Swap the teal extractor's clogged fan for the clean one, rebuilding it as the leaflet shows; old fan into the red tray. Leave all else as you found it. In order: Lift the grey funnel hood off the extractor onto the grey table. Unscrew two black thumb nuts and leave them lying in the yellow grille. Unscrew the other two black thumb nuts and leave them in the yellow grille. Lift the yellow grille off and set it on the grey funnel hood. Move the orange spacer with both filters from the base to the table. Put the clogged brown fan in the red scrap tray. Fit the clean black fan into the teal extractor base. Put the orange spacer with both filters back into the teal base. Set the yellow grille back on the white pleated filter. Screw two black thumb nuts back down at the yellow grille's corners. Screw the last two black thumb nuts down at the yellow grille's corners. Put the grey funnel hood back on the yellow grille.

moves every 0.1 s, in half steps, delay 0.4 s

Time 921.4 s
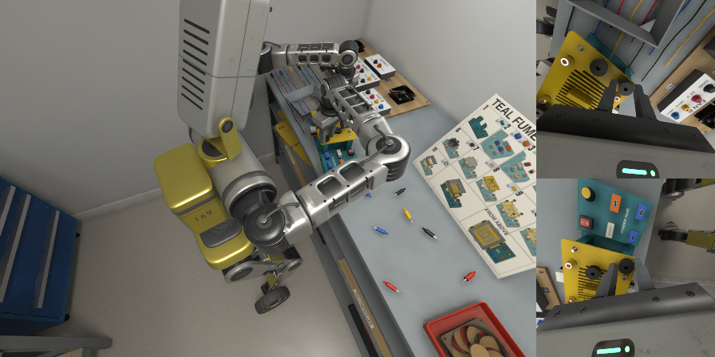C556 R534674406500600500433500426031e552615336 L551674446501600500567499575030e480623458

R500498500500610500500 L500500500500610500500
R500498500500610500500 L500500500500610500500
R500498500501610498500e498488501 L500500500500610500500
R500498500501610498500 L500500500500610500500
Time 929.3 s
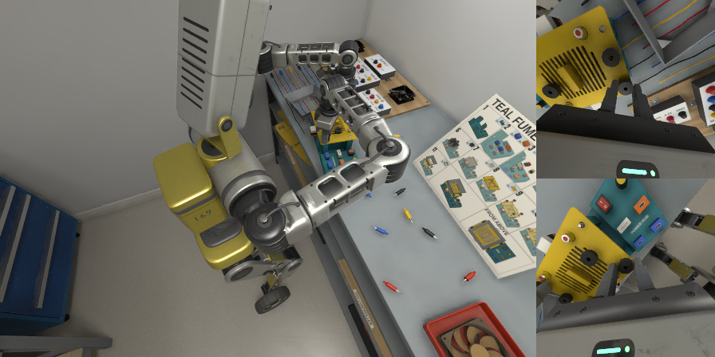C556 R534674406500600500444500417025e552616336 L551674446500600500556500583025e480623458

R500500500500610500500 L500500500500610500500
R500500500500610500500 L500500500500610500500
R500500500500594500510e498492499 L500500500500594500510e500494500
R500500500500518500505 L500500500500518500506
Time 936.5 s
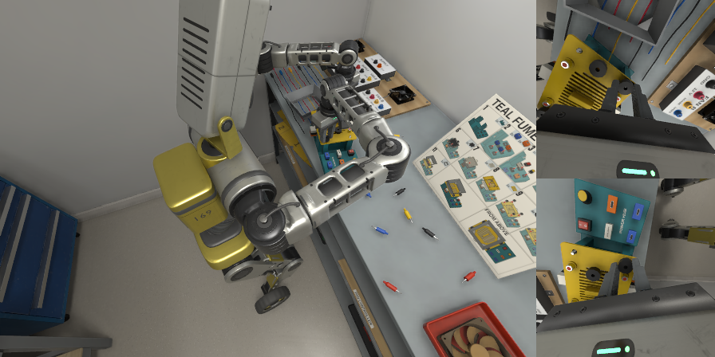C556 R534674406500600500407500464024e552616336 L551674446500600500593500536024e480623458

R500500500500518500506 L500502500500518500506
R500500500500436500500e500502500 L500500500500436500500e500494500
R500500500500396500500 L500498500500398500500
R502500501500390500500 L500498500500390500500
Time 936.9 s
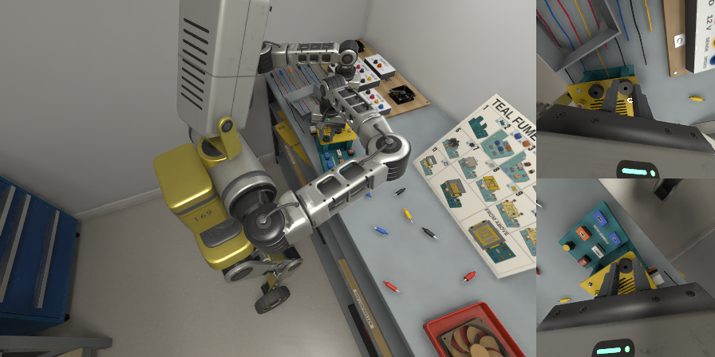C556 R534674406500600500409500541032e552614336 L551674446500600500591500459034e480624458

R502500501500390500500 L500500500500390500500
R500500500500390500500e500502500 L500500500500390500500e500498500
R500500500501390498500 L500500500500390500500
R500500500501406498470 L500500500500404500470
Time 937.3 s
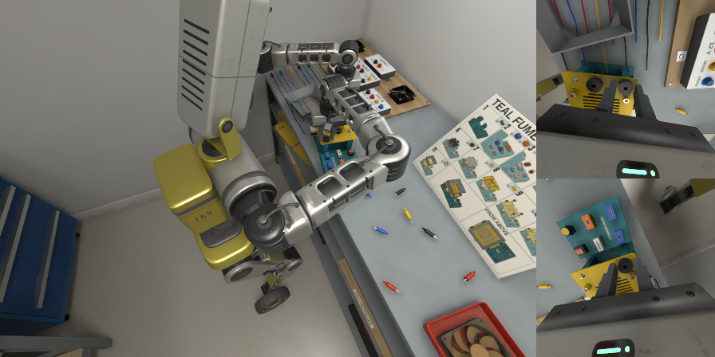C556 R534674406500600500402500479030e552615336 L551674446500600500598500521030e480623458

R500500500500482500500 L500500500500482500500
R500500500500566500500e500496500 L500500500500566500500e501494498
R500500500500604500500 L500500500500604500500
R500500500500610500500e497488503 L500500500500610500500
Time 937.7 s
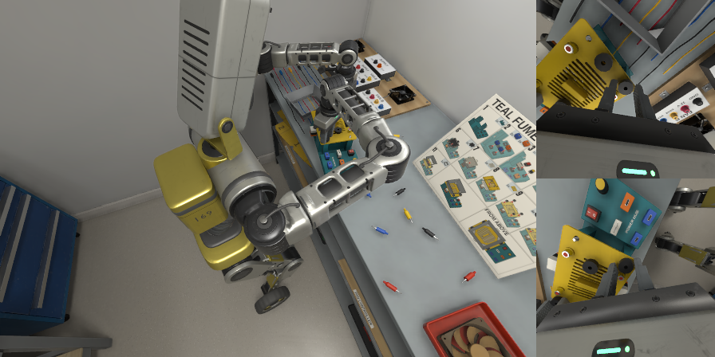C556 R534674406500600500446500416028e552617336 L551674446500600500554500584024e480624458

R500500500500610500500 L500500500500610500500
R500500500500610500500 L500500500500610500500
R500500500500610500500e498488501 L500500500500610500500e502496501
R500500500500594500510 L500500500500594500510
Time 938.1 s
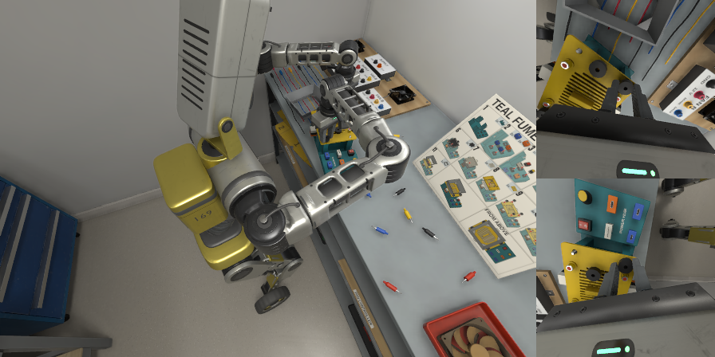C556 R534674406500600500407500464025e552615336 L551674447500600500593500536024e480623458

R500500500500516500505 L500500500500518500506
R500500500500434500500 L500500500500434500500
R500500500500398500500 L500500500500396500500e501498498
R500500500500392500500 L500500500500390500500
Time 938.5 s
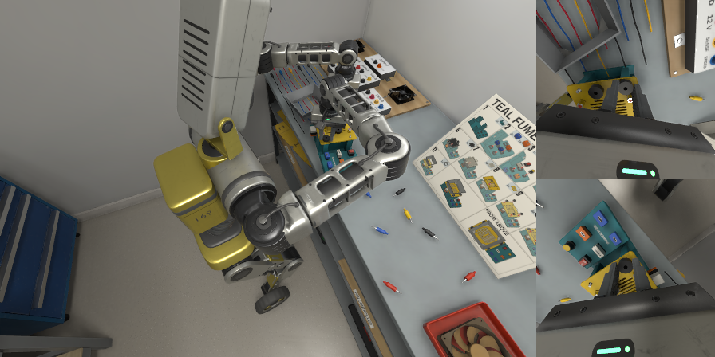C556 R534674406500600500409500541033e552613336 L551674447500600500591500459034e480623458

R500500500500390500500e499502502 L500500500500390500500
R500500500500390500500 L500502500500390500500
R500500500500390500500 L500500500500390500500e502498501
R500502500500406500470 L500500500500406500470
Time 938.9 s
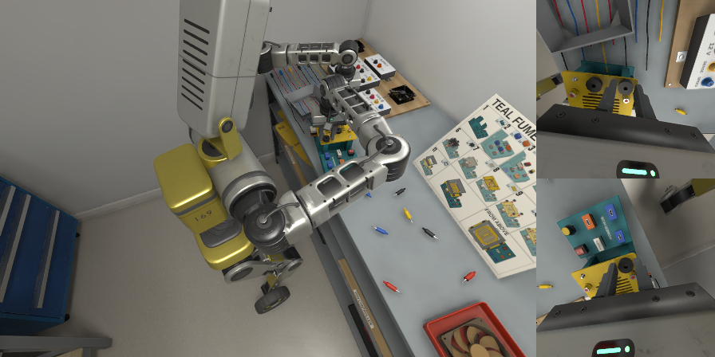C556 R534674406500600500402500479030e552615336 L551674446500600500598500522030e480623458

R500500500500482500500 L500500500500484500500
R500500500500564500500 L500502500500566500500
R500500500500602500500e500502500 L500502500500602500500e500496500
R500500500500610500500e498490499 L500502500499610502500
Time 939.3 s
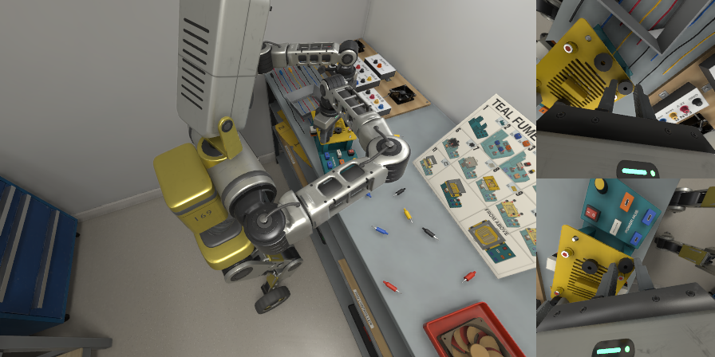C556 R534674406500600500446500416025e552616336 L551674446500600500554500584025e480623458

R500500500500612500500 L500502500500612500500
R500500500500610500500 L500502500500610500500
R500500500500610500500e498488501 L500502500500610500500e501496502
R500500500500594500510 L500502500500594500510
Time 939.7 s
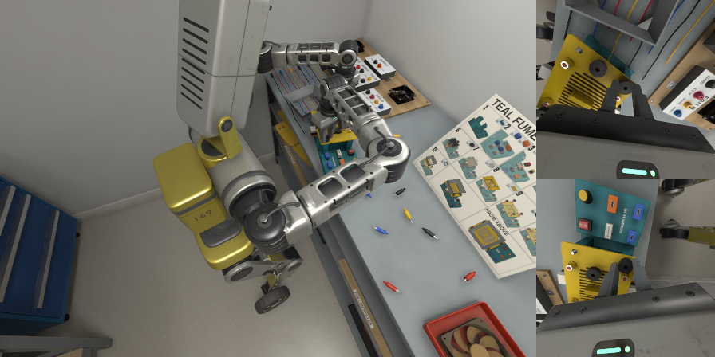C556 R534674406500600500407500464025e552616336 L551674446500600500593500536025e480623458

R500500500500518500506 L500502500500516500505
R500500500500436500500 L500500500500434500500
R500500500500396500500e503508497 L500498500500398500500
R500500500500390500500 L500500500500392500500
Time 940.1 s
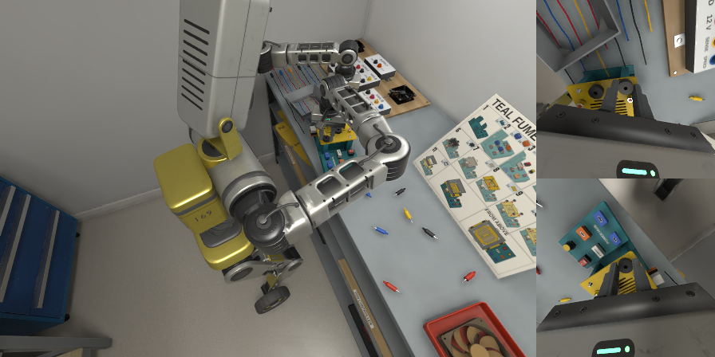C556 R534674406500600500409500541035e552614336 L551674446500600500591500459027e480623458

R500500500500390500500 L500500500500390500500
R502500501500390500500e500504500 L500500500500390500500e500496500
R500500500500390500500 L500500500500390500500
R500500500500398500500 L500498500500398500500
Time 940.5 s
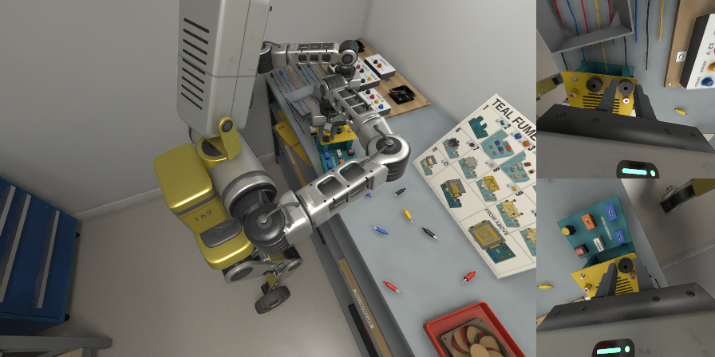C556 R534674406500600500402500479031e552615336 L551674446500600500598500521030e480623458

R500500500500436500500 L500500500500436500500
hold
hold
R500500500500500500500 L500500500500500500500
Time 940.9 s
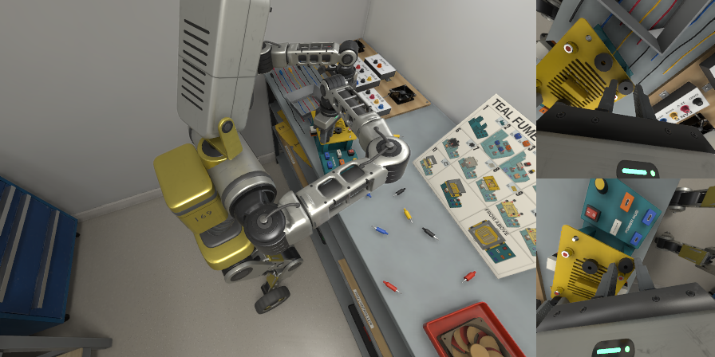C556 R534674406500600500448500414031e552617336 L551674446500600500552500586030e480623458

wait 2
R500500500500546500469e498488501 L500500500500546500470
R500500500500594500500 L500500500500594500500e500492500
R500500500500610500500 L500498500500610500500
R500500500500610500500 L500500500500608500500
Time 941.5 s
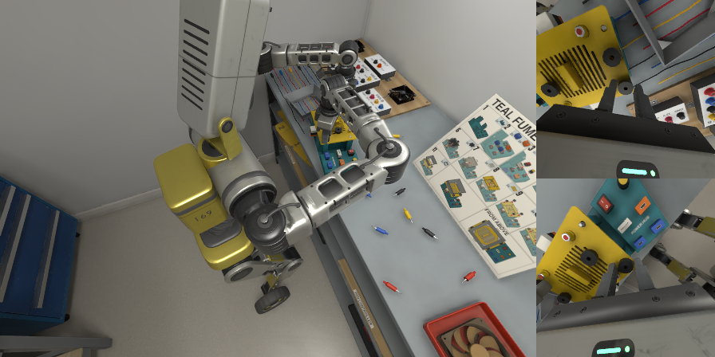C556 R534674406500600500457500410031e552617336 L551674446500600500543500590030e480624458

R500500500500610500500 L500502500499608502500
R500500500500610500500 L500502500499610502500
R500500500500610500500e498490501 L500502500500610500500e501498502
R500500500500594500510 L500502500500596500506
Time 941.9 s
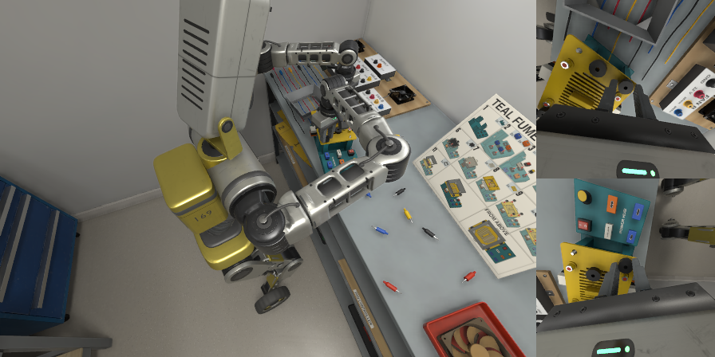C556 R534674406500600500407500464024e552615336 L551674446501600500593499536024e480623458

R500500500500516500506 L500502500500518500500
R500500500500434500500 L500500500500434500500
R500500500500398500500e499502502 L500500500500398500500e501496502
R500500500500390500500 L500500500500390500500
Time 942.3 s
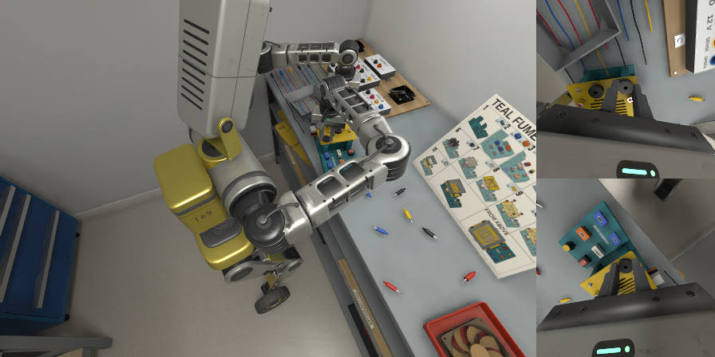C556 R534674406500600500409500541034e552614336 L551674446500600500591500459030e480623458

R500500500500390500500 L500498500500390500500
R500500500500390500500 L500500500500390500500
R502500501500390500500e500504500 L500500500500390500500e501498502
R502500501501406498470 L500500500500406500470
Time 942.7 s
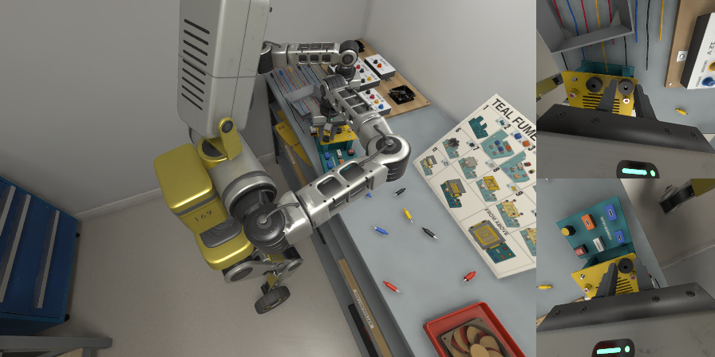C556 R534674406500600500402500478030e552615336 L551674446500600500598500521030e480623458

R500500500501484498500 L500500500500482500500
R500500500500566500500 L500500500500564500500
R500500500500602500500e497490503 L500500500500604500500
R500500500500608500500 L500500500500610500500e500496500
